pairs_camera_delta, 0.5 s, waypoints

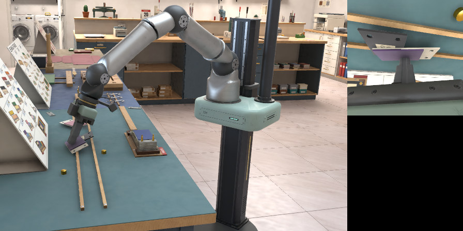R -326 79 1275, -38 92 5, 51 26 -82, 0. Camera 471, 4 -96 -28

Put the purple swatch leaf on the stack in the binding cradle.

position x=+9 y=-1 z=+5
